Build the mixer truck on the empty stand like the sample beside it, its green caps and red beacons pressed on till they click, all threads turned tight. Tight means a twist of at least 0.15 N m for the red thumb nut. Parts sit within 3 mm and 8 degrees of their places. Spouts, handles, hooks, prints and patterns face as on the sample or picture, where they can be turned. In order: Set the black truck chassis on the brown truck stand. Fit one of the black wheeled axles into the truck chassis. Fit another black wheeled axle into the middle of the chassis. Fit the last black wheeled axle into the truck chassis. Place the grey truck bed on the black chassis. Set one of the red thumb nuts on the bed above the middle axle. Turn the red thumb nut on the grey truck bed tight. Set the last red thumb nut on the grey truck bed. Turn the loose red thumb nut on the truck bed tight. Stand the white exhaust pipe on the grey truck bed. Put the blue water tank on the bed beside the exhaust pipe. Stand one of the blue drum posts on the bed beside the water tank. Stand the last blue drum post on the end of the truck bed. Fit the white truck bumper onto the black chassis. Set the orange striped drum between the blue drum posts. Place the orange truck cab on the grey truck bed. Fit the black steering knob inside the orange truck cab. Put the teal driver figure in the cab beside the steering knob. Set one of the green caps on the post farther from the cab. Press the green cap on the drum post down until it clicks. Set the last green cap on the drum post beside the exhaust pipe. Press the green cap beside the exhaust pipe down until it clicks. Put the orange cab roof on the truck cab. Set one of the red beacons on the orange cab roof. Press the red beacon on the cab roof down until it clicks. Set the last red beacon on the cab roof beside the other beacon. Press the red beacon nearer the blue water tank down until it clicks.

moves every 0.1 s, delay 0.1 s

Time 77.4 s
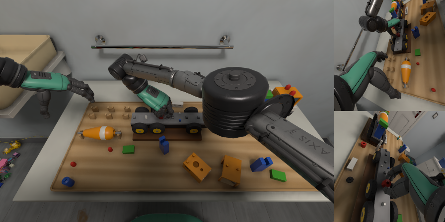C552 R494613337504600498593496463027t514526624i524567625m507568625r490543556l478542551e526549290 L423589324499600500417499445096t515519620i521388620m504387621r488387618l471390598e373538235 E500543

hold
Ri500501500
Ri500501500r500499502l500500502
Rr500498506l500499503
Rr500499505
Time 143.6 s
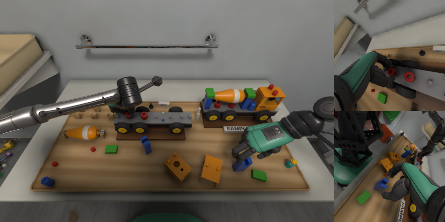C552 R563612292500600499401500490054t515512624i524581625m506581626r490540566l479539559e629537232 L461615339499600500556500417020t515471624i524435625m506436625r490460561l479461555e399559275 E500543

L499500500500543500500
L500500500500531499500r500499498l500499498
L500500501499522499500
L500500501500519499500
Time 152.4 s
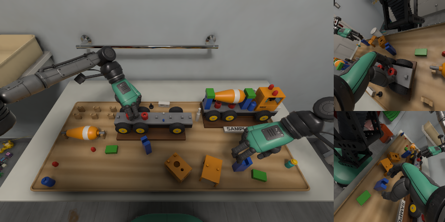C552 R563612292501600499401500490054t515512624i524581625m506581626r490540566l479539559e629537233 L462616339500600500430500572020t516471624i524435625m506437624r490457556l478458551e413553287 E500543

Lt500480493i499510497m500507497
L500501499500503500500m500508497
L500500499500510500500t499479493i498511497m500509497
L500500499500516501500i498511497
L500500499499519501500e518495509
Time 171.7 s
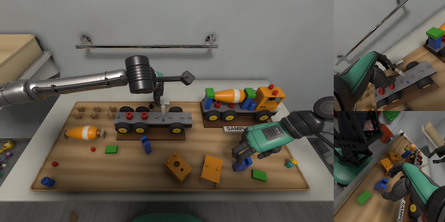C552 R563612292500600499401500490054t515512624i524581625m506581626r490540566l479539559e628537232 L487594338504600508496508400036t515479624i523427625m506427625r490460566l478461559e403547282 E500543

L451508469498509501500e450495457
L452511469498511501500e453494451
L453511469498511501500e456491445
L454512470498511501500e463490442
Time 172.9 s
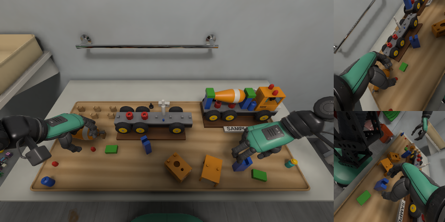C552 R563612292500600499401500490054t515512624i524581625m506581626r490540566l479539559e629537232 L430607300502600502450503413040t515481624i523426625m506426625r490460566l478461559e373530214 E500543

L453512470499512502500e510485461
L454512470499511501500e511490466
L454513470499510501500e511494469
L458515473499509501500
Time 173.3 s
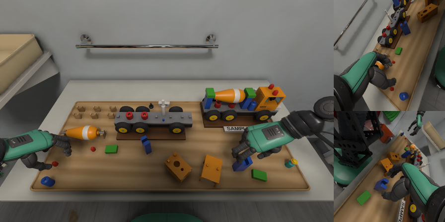C552 R563612292501600499401500490054t515512624i524581625m506581626r490540566l479539559e629537232 L411612288500600501439501421040t515481624i523426625m506426625r490460566l478461559e377525198 E500543

L464517477500508501500
L476518485500506501500
L488518492
L497512497
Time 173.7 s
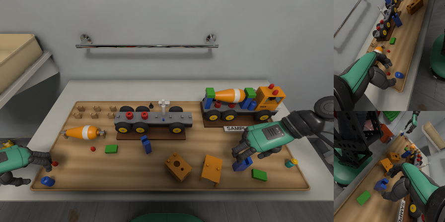C552 R563611292501600499401500490054t515512624i524581625m506581626r490540566l479539559e629537232 L401619281499600501433500426040t515481624i523426625m506426625r490460566l478461559e379526194 E500543

hold
L500500500
hold
hold
L501506500
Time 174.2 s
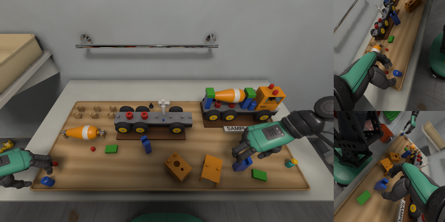C552 R563611292501600499401500490054t515512624i524581625m506581626r490540566l479539559e629537232 L401620280499600501433500426040t515481624i523426625m506426625r490460566l478461559e378527195 E500543

L502512500
L502516499499501499500
L500516499t500497500i500503500m500502500
L500514500500500500500t500495500i500505500m500504500
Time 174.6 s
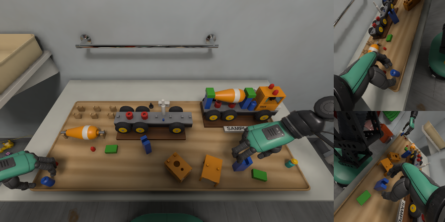C552 R563611292501600499401500490054t515512624i524581625m506581626r490540566l479539559e629537232 L401626280500600500432500427039t515480624i523426625m506426625r490460566l478461559e377528198 E500543

L500510500m500504500
L501505500t500496500i500505500m500504500
Lt500497500i500505500m500504500
Lt500497500i500505500m500504500
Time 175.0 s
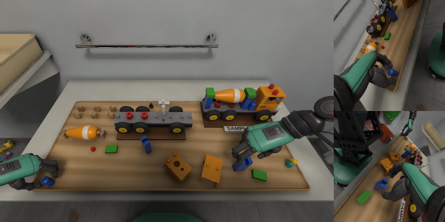C552 R563611292501600499401500490054t515512624i524581625m506581626r490540566l479539559e629537232 L401629280499600500432499426028t515475624i523433625m506431625r490460566l478461559e376529199 E500543

Lt500497500i500505500m500504500
Lt500496500i500505500m500504500
Lt500496500i500505500m500504500
Lt500501500i500501500m500504500
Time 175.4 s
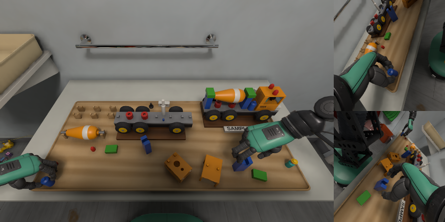C552 R563611292501600499401500490054t515512624i524581625m506581626r490540566l479539559e629537232 L401629280499600500432499426021t515472624i524437626m506436625r490460566l478461559e376529199 E500543

Lm500504500
Lm500504500
Lm500504500
Lm500505500
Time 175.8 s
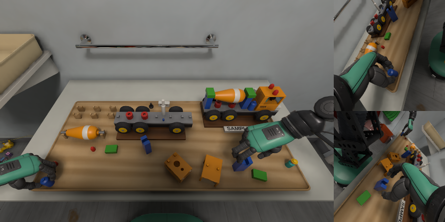C552 R563611292501600499401500490054t515512624i524581625m506581626r490540566l479539559e629537232 L401629280499600500432499426020t515474624i524438626m506440625r490460566l478461559e376529199 E500543

Lt500495499i500502499m500501499
Lt501489497i499505498m500502498r500500498l501500498
Lt501488497m500502498r500500497
Lt501489498i499505499m500504498l501500497
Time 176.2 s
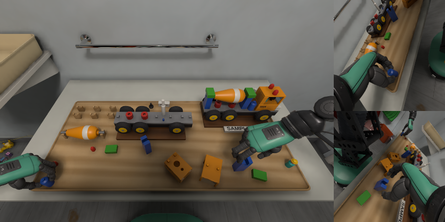C552 R563611292501600499401500490054t515512624i524581625m506581626r490540566l479539559e629537232 L401629280499600500432499426017t515472624i523439625m506441625r490460565l479461558e376529199 E500543

Lt500488498i499506499m500506498r500500497
L499496501t501486497i499508498m500507497r500500497l500500498
L497489503500499500500l500500498
L490484512500496500500r500500497l500499498
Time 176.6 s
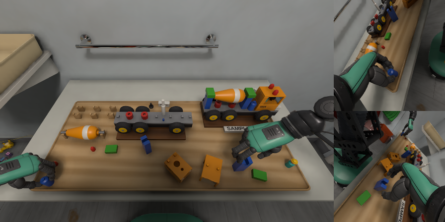C552 R563611292501600499401500490054t515512624i524581625m506581626r490540566l479539559e629537232 L401627281499600500433499426016t515471624i523439625m507441625r490460561l479460555e377528199 E500543

L480484527500490500500l500499498
L482485540500485500500
L500485544499481500500m499506497r500499498l500499498
L521486538499480500500t501484495i499508497m499507497r500499498l500499498
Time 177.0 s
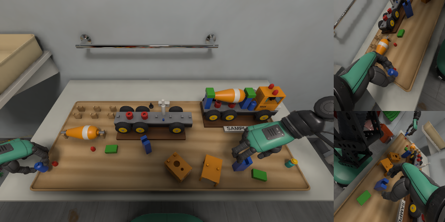C552 R563611292501600499401501490054t515512624i524581625m506581626r490540566l479539559e629537232 L395620294499600499447499415016t515471624i524439625m506441625r490460559l478459553e375528205 E500543

L534488527500481500500t501482494i499509496m499508496e496501520
L538490518501483501500t501480493i498510496m500509496r500499499e497508513
L541490515501482500500t501484495i498509497m500508497r500499499e497516512
L543490514500479500500t501482494i498510497m500508496e496518519
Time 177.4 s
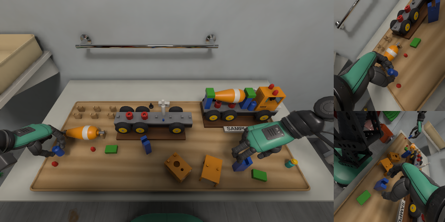C552 R563612292501600499401500490054t515512624i524581625m506581626r490540566l479539559e629537232 L410616303500600499470499405016t515471624i524439625m506441625r490458557l478458551e373531212 E500543

L547490516500476500500t501481494m499509496r499499499e496517533
L550489518501474501500
L554489518501472500500r500499499
L555487519501471500500e511513579
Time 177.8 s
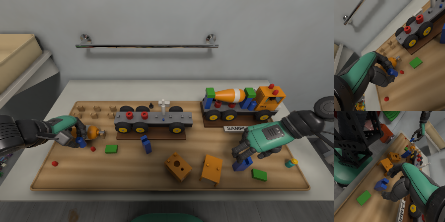C552 R563611292501600499401500490054t515512624i524581625m506581626r490540566l479539559e629537232 L430612310500600499504499400015t515470624i524439625m505441625r490458556l478458551e372537230 E500543

L554488518500471500500
L553488519500471500500
L554489518500472500500
L555488519500473500500e556510576
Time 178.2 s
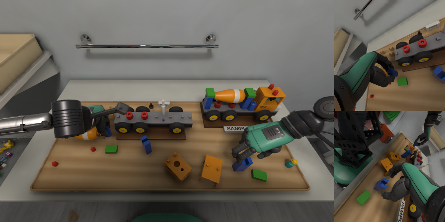C552 R563612292501600499401501490054t515512624i524581625m506581626r490540566l479539559e629537232 L452608318501600499542499409015t515470624i524439625m505442625r490457556l478458551e385542264 E500543

L555487519500474500500e563508566
L555486520500475500500e566507555
L555487519500476500500e568499545
L555488519500478500500e570486538
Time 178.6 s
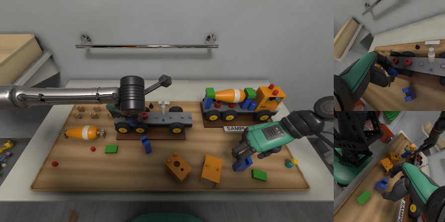C552 R563612292501600499401501490054t515512624i524581625m506581626r490540566l479539559e629537232 L474603326501600499571499430015t515470624i524439625m505442625r490457556l478458551e410544287 E500543

L553490519500481501500e568477529
L548497517500484501500e564479520
L540504514501488500500i498511496e553485511
L524512508501492499500e532496505
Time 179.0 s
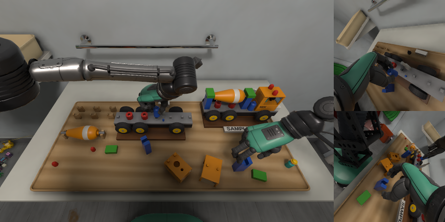C552 R563612292501600499401500490054t515512624i524581625m506581626r490540566l479539559e628537232 L493601334500600500586500448015t515470624i524439625m505442625r490457556l478458551e436537296 E500543

L509514503
L501510500t501482494m501508496
L499503500500500500500t501488497i499508498m501505498
hold
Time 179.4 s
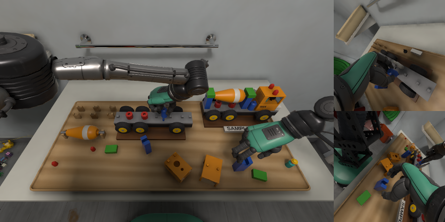C552 R563611292501600499401500490054t515512624i524581625m506581626r490540566l479539559e629537232 L496605335501600500587499451016t515471624i524439625m506441625r490457556l478458551e440538297 E500543

hold
Li498508497
L499501500501500500500
L498503500502500500500
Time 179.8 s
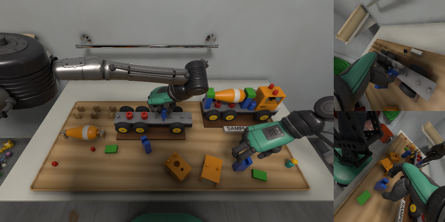C552 R563611292501600499401500490054t515512624i524581625m506581626r490540566l479539559e629537232 L496605335501600501587500451016t515471624i524440625m506441625r490457556l478458551e440538297 E500543

L498505499503500500500
L498506499
L499506499502500500500
L500505500
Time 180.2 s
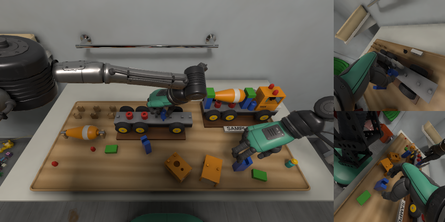C552 R563611292501600499401500490054t515512624i524581625m506581626r490540566l479539559e629537232 L495607334501600504587501451016t515471624i524440625m506441625r490457556l478458551e439539297 E500543

L500505500
L500506500
L500506500
L500506500
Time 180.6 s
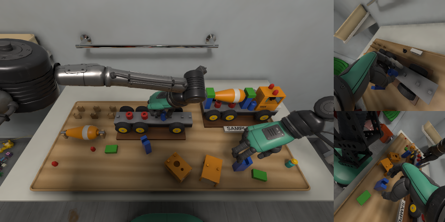C552 R563611292501600499401500490054t515512624i524581625m506581626r490540566l479539559e629537232 L495610334501600504587502451016t515471624i524440625m506441625r490457556l478458551e439540297 E500543

L500506499
L500506499
L500506499t502485496
L500507500t502483495i498509497m500506498
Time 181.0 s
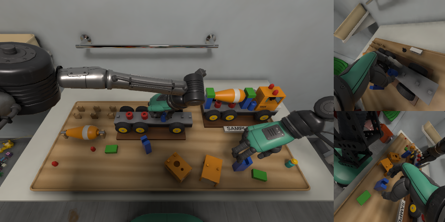C552 R563611292501600499401500490054t515512624i524581625m506581626r490540566l479539559e629537232 L495612335501600505587502451016t515471624i524440625m506441625r490457556l478458551e440541297 E500543

L500508500t503481494i498510496m499507497
L500508500t503480494m499508497
Li498511496
hold
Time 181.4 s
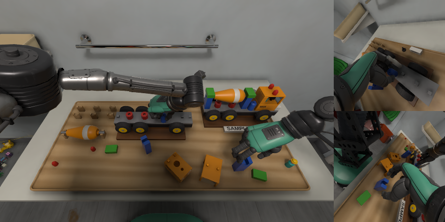C552 R563612292501600499401500490054t515512624i524581625m506581626r490540566l479539559e629537233 L495613335501600505587502451015t515471624i524439625m505442625r490457556l478458551e440542297 E500543

L500500500
hold
hold
hold
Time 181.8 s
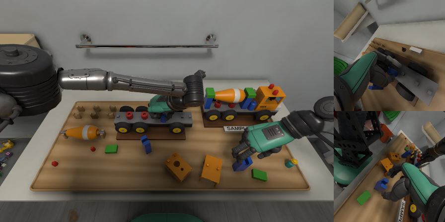C552 R563612292501600499401500490054t515512624i524581625m506581626r490540566l479539559e629537232 L495613335501600504587502451015t515470624i524439625m505442625r490457556l478458551e440542296 E500543

hold
hold
R499509500500502500500 Lt501490497i499506498m500504498
R498517499500503501500t500504500i500497500m500497500 Lt501500500i500501500m500501500
R498519499t500510500i500492500m500491500 Lt500501500i500499500m500499500
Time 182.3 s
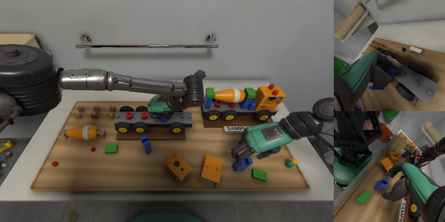C552 R563614292500600499400500492054t515512624i524581625m506581626r490540566l479539559e629537233 L495613335501600504587502451016t515471624i524439625m505442625r490457556l478458551e440542297 E500543

R499515500t500513500i500488500m500488500 Lt500501500i500498500m500498500
R500508500t500511500i500488500m500487500 Lt500502500i500498500m500497500
Rt500501500i500498500m500498499 L500498500t500502500i500497500m500497500
Rt501511498i499496499m500495498r500500498l500500499 L500489499t500507500i500493500m500489500r500501504l500501501
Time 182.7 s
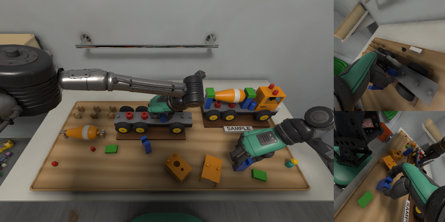C552 R563618291499600499400499493033t515522625i524570626m506570626r490540566l479539559e629537234 L495613334501600504587502451021t515474624i524436625m505438625r490457556l478458551e440542296 E500543

Rt502523493i498491497m499491496r500500497l500500497 L499479499500501501500t500505500i499493500l501502505
Rt503530490i498486496m499487495 L492468499500506501500t500503500m501493500r500502507l500501504
R500500500t503528491m499486495r500500497 L482462499500514500500l500501503
Rt503528490i499483495m500484494r500500497l501501498 L469468497499523500500t501501500i500497500m501497500r500500503l500500502e450473491
